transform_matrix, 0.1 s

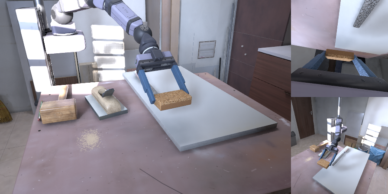R 368 -704 110, 7 -81 -58, 100 8 0, 109. Camera 106 -1276 402, 27 86 -43, 95 -31 -1
matrix: -0.045 0.997 0.066 0.368 0.580 0.080 -0.810 -0.704 -0.813 0.002 -0.582 0.110; gripper: 0.109

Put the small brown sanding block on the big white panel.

matrix: -0.102 0.983 0.153 0.422 0.566 0.184 -0.803 -0.695 -0.818 0.004 -0.575 0.101; gripper: 0.095
